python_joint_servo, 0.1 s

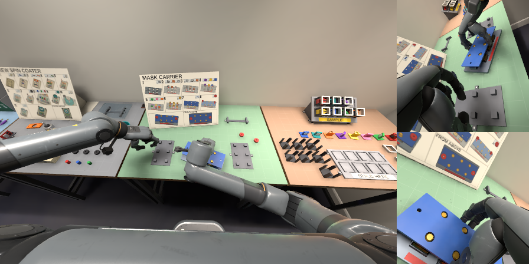R joints 22 22 -63 114 -8 -101 87, 450 -16 41, 0 0 -100, 94 -34 0, 73, tips 17 2 124, 28 91 125, 6 91 125, -14 43 57. L joints 16 94 -35 132 93 -37 -23, 442 239 106, 0 0 -100, -49 87 0, 9, tips 17 -28 108, 26 -64 109, 6 -43 75, -13 -40 66. Torso joints 720. Base. Camera 126 2 618, 62 2 -78, 3 -100 0
right.servo_j([0.378, 0.391, -1.107, 1.986, -0.145, -1.768, 1.520])
right.gripper.move(0.073)
right.move_thumb(0.017, 0.002, 0.124)
right.move_index(0.028, 0.091, 0.125)
right.move_middle(0.006, 0.091, 0.125)
right.move_ring(-0.014, 0.043, 0.057)
left.servo_j([0.272, 1.632, -0.616, 2.306, 1.625, -0.640, -0.399])
left.gripper.move(0.009)
left.move_thumb(0.017, -0.028, 0.108)
left.move_index(0.026, -0.064, 0.109)
left.move_middle(0.006, -0.043, 0.075)
left.move_ring(-0.013, -0.040, 0.066)
torso.move(0.720)
base.move(0.000, 0.000, 0.000)

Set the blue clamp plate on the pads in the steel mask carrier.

right.servo_j([0.374, 0.392, -1.110, 1.978, -0.149, -1.756, 1.524])
right.gripper.move(0.058)
right.move_thumb(0.018, 0.020, 0.124)
right.move_index(0.027, 0.082, 0.125)
right.move_middle(0.006, 0.083, 0.124)
right.move_ring(-0.013, 0.042, 0.057)
left.move_thumb(0.017, -0.029, 0.107)
left.move_index(0.025, -0.064, 0.109)
left.move_middle(0.006, -0.043, 0.074)
